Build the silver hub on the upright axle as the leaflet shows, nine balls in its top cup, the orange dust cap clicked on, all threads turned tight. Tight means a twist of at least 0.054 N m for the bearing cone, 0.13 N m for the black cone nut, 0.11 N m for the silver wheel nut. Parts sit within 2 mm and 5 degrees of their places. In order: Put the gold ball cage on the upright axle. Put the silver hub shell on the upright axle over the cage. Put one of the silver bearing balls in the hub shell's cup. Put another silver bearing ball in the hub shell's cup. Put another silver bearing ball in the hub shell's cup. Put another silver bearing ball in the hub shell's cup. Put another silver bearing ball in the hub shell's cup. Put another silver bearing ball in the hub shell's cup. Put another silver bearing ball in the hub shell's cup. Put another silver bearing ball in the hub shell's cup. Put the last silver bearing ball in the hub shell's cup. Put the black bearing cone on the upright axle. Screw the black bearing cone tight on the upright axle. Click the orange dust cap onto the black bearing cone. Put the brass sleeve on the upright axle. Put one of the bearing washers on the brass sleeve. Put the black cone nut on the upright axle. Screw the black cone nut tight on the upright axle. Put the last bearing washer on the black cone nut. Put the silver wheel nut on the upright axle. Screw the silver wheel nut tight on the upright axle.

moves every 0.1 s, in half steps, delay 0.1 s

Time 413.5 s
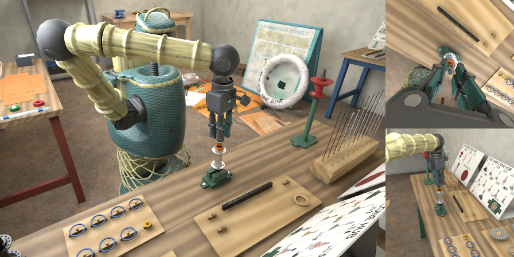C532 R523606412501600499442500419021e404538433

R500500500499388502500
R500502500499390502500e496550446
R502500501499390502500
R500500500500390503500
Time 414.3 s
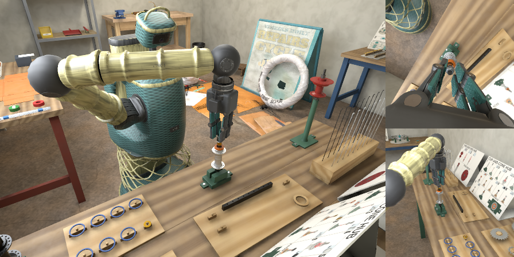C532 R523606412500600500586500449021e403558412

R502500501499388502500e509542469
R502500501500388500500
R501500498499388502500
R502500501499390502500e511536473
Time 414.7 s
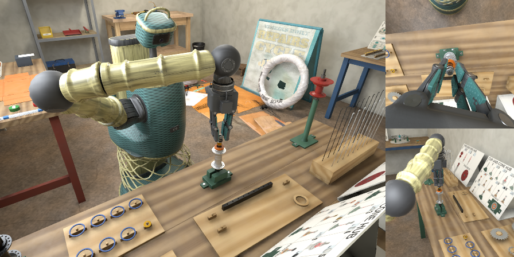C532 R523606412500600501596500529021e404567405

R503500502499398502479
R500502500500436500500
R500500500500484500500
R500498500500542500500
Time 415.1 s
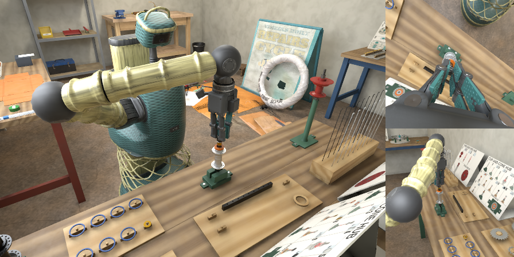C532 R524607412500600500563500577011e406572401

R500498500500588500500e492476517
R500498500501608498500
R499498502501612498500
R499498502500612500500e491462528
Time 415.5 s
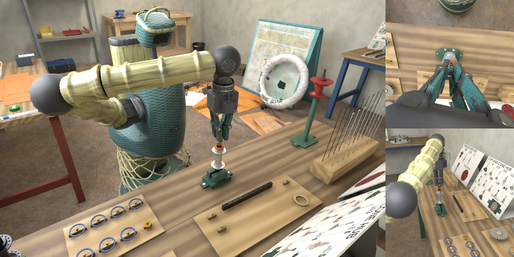C532 R523607412500600501597500526011e405568404

R499498502500612500500
R499498502500612500500e494460531
R499498502503612500500
R499498502503612500500
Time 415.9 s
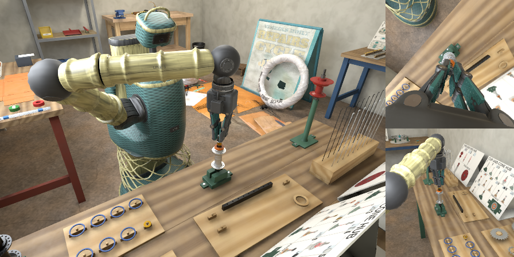C532 R523607412500600500584500446011e403560410

R499498502500612500500e496456540
R499498502500612500500
R499498502502612501500e503454545
R499498502502612501500
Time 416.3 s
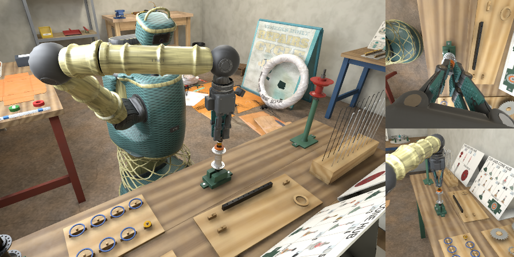C532 R523607412501600500527500404011e402551418

R499498502500610500500e507450553
R500498503500612500500
R500498503500612500500e513448561
R500498503502610501500
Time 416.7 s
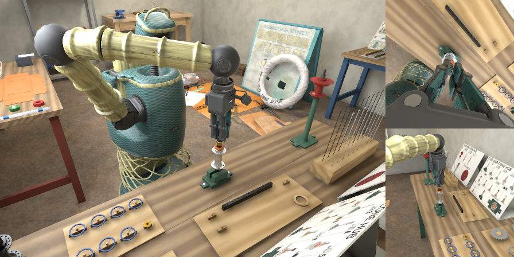C532 R523607412501600500447500415011e403540429

R500498503502610501500e522450570
R500500503500612500500
R500500503500610500500e530450579
R500500503500610500500
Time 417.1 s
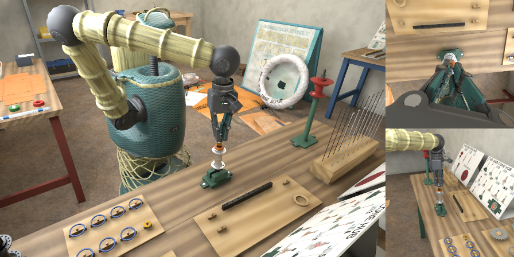C532 R523607412500600500400500492011e408530444

R500500503500612500500e542456586
R502500504500612500500
R502500504502610501500e554466590
R502500504502612501500
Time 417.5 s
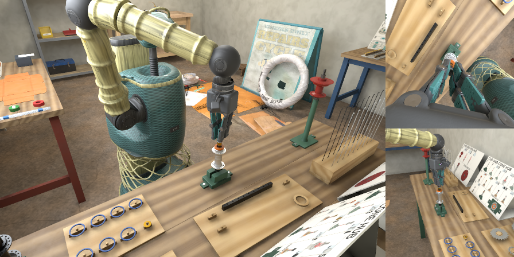C532 R523606412500600500427500568011e416520462

R502500504500604500510e558476585
R502500504500564500500
R502500501500522500500
R498502499499504502500
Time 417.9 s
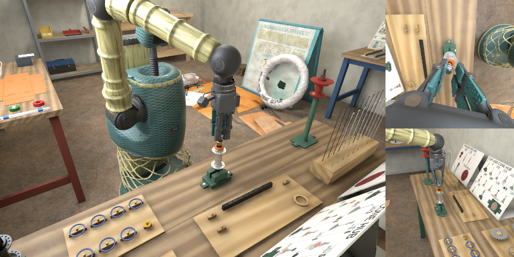C532 R524606412500600500478500598021e426516478

R500500500
hold
hold
hold
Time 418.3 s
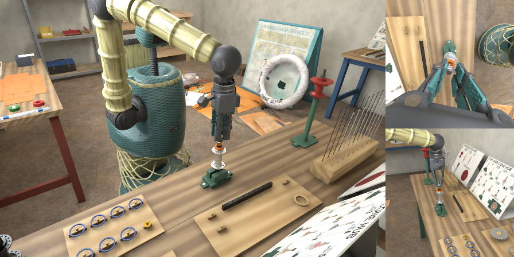C532 R523606412499600500479500598021e427515479

hold
R500500503500454500500
R499500502500408500500e446520423
R497500498500390500500
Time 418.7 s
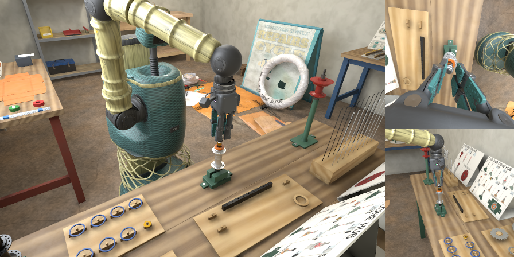C532 R524606413499600499457500590021e426516476

R498500499500388500500e444534406
R502498501499388502500
R500498500499390502500e456542410
R500500500500388500500
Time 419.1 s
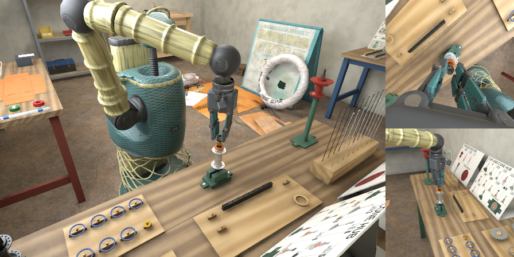C532 R523606412500600499404500529021e413523457

R500500500500388500500e466550417
R500500500499390502500
R499500502499390502500e478552427
R500500500499390502500
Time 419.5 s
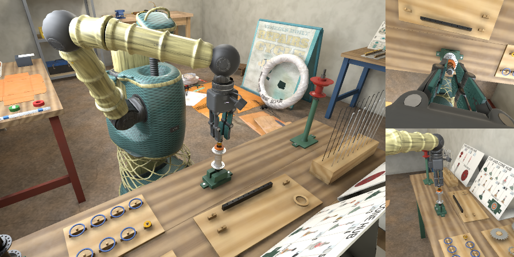C532 R523606412500600499414500449021e406533439

R498502499500390500500e488554435
R502500501500390503500
R500500500499388502500e496552444
R500500500499388502500
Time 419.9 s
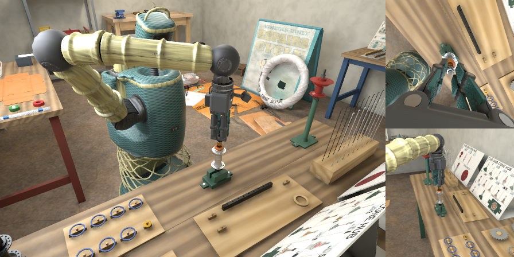C532 R523606412500600500479500402021e403544426

R500500500500390500500e498548450
R502500501500390500500
R500500500499388502500e502546458
R500500500499388502500
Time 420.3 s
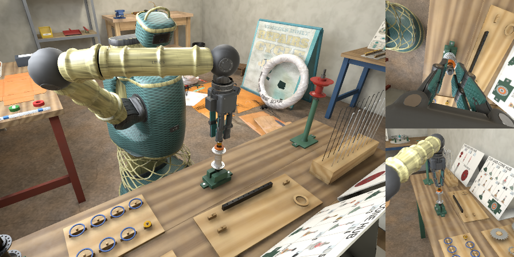C532 R523606412501600500558500419021e402554415

R503500500499388502500e507544465
R502500501499388502500
R500502500499390502500e509540469
R502500501500390500500
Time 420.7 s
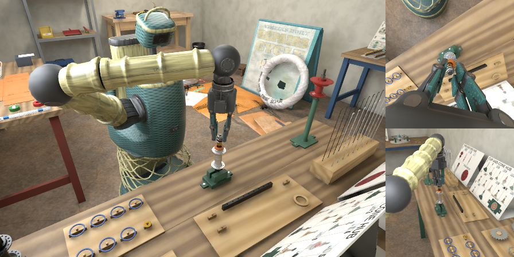C532 R523606412500600500599500489021e404563408

R503500500500390500500e511538473
R502500501499390502500
R502500501499396502479e512532479
R500500500499436502500
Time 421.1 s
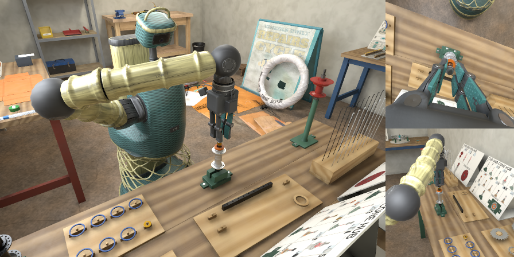C532 R524606412500600500576500565021e406571402

R500500500500486500500
R500500500500544500500
R500500500500586500500e492474517
R500500500501608498500
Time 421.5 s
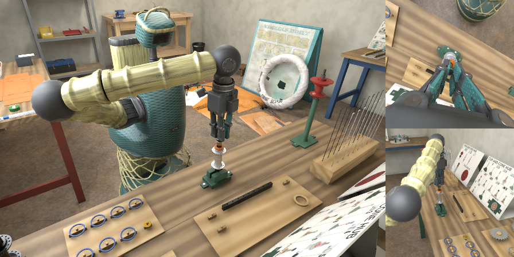C532 R524606412500600500579500562011e406572401

R500500500501612498500e489466524
R499500502500612500500
R499500502502612501500e492462529
R499500502500612500500
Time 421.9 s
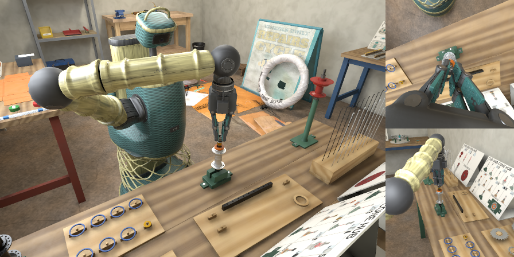C532 R523606412500600501599500484011e404565406

R499500502500610500500e494460531
R499500502500612500500
R499500502503612500500
R499500502503610500500e498458539
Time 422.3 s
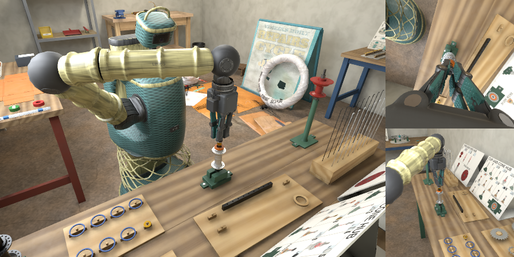C532 R523606412501600500563500423011e403556413

R499500502502610501500
R499500502502612501500e503454548
R499500502500612500500
R499500502500612500500e508452555
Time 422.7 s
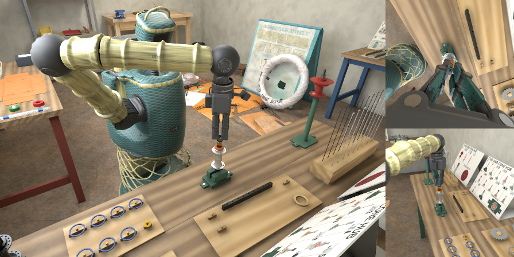C532 R523606412501600500476500403011e402546423

R500500503502612501500
R500500503502612501500e516448564
R500502503500610500500
R500502503500612500500e525450575
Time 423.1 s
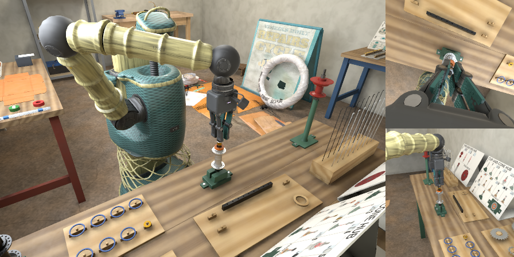C532 R523606412501600500412501453011e405536435

R500502503502612501500
R500502503502610501500e536452581
R502502504500612500500e542454583
R502502504500610500500
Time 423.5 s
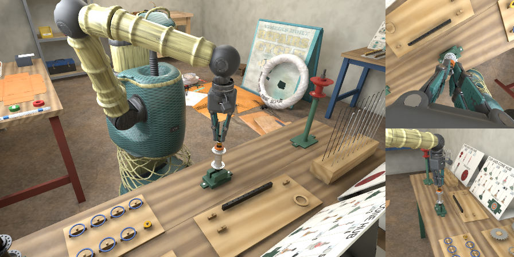C532 R523606412500600500406500533011e411525451

R502502504502610501500e554464590
R502502504502612501500
R502502504500604500510e559476587
R502502504499564502500
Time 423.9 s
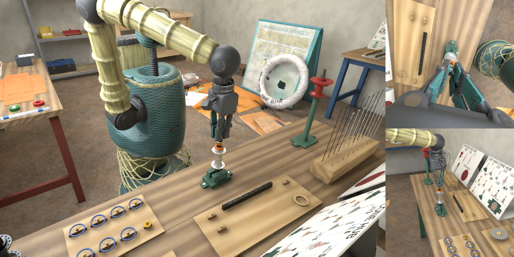C532 R523606412500600500460500592011e421518470

R502502504499522502500
R500500500500504500500
R500500500
hold
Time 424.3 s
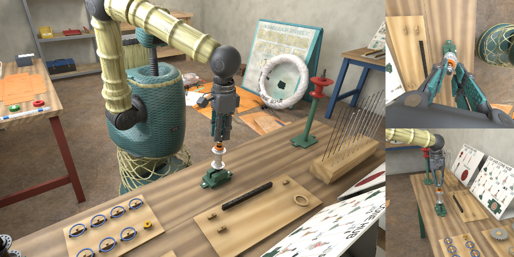C532 R523607412500600500479500598021e426516477

hold
hold
R499500502499454502500
R499500502499408502500e448520424
R498500499500390500500
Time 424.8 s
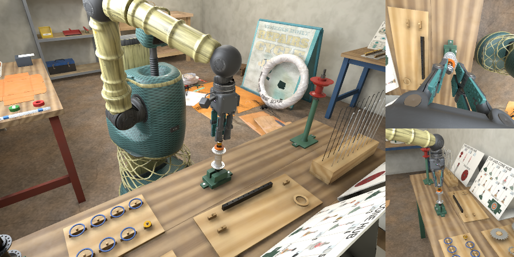C532 R524607413499600499466500594021e425516475

R498500499500388500500e445536404
R502498501499388502500
R500500500499388502500e458544411
R500500500500388500500
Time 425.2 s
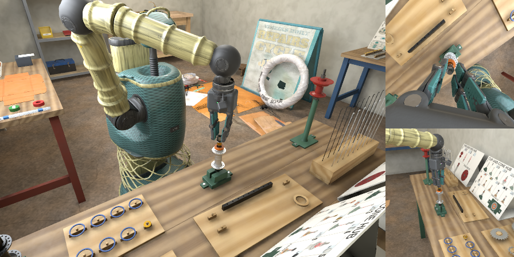C532 R523607412500600499404500529021e413523456

R498500499500388500500e467550416
R500500500499390502500
R500500500499390502500e480552428
R499500502500390503500
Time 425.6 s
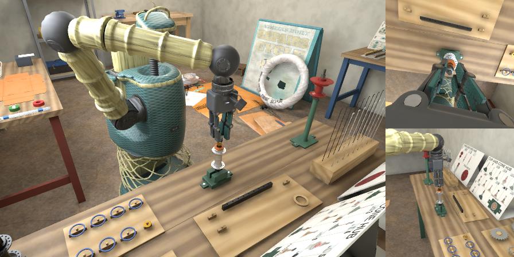C532 R523607412500600499414500449021e406533438

R498500499500388503500e486554436
R502500501500390500500
R502500501500390500500e493552444
R500500500499388502500
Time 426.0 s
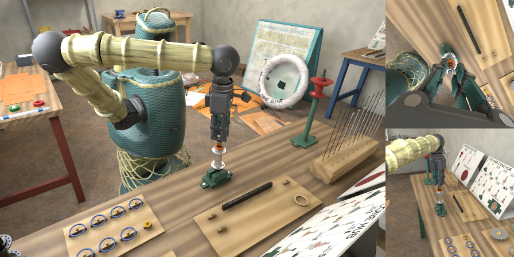C532 R523607412501600500479500402021e403544425

R501502498499388502500e498548453
R502500501499388502500
R500500500500388500500e502546458
R502500501500390500500
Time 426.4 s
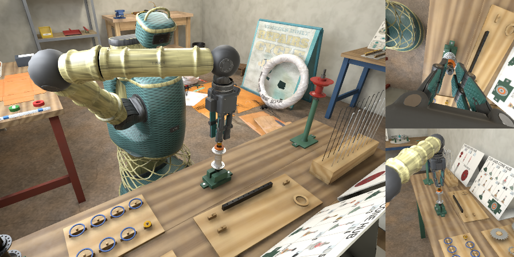C532 R523607412500600500558500419021e402555415

R500502500499388502500e507544465
R502500501499388502500
R502500501499390502500e511540470
R500500500499390502500
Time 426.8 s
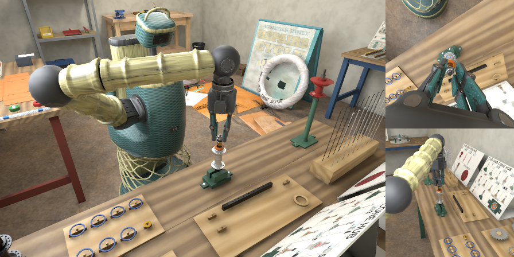C532 R523607412500600500599500489021e404564407

R501500498499390502500
R502500501500390500500e512536474
R503500502500398500479
R500502500500436500500
